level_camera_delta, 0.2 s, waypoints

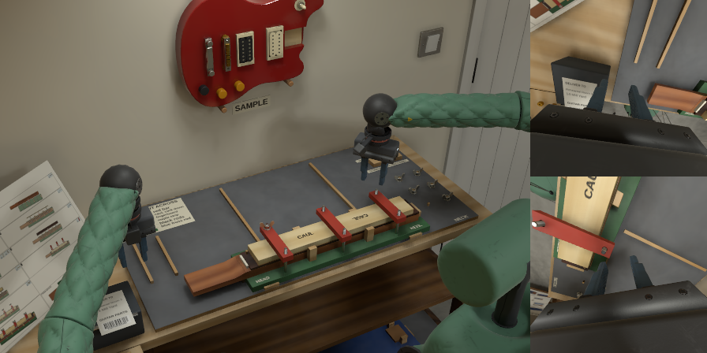R 283 1026 1461, 0 100 0, -89 0 45, 40. L -314 1016 1131, 0 100 0, 90 0 43, 38. Base. Camera 1150, -1 57 82, 100 1 0

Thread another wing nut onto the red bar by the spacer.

R596542558500552500500 L499501500500499500500 B500500499
